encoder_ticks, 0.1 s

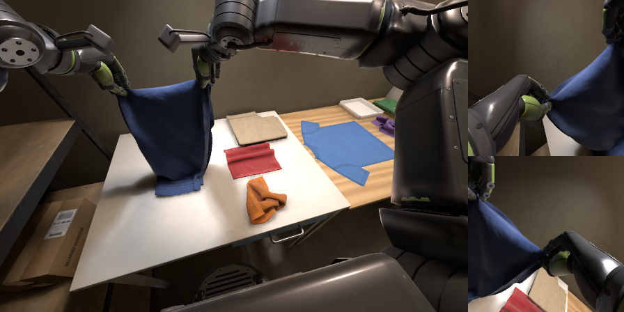R joints 121 29 -98 99 -110 64 -115, 560 -31 1188, 29 8 -95, 92 25 30, 0, tips 21 44 122, 22 60 126, 3 53 124, -13 51 122, -27 53 110. L joints 94 47 -61 108 59 -85 49, 549 181 1191, 30 -3 -95, -95 11 -30, 0, tips 16 -45 122, 21 -60 126, 4 -57 125, -13 -52 122, -28 -54 109. Torso joints 415. Base. Head -12 48. Camera 101 -16 1382, 65 -14 -75, -22 -98 0
3423,2375,936,3178,795,2772,736,0,21,44,122,22,60,126,3,53,124,-13,51,122,-27,53,110,3119,2578,1354,3279,2722,1078,2603,0,16,-45,122,21,-60,126,4,-57,125,-13,-52,122,-28,-54,109,415,0,0,2048,1907,2595

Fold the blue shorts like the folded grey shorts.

3380,2362,918,3141,755,2734,732,0,19,65,111,20,42,119,4,48,121,-13,51,122,-27,53,110,3079,2571,1339,3247,2683,1129,2589,0,18,-65,112,20,-42,119,5,-50,122,-13,-52,122,-28,-54,109,415,0,0,2048,1907,2595
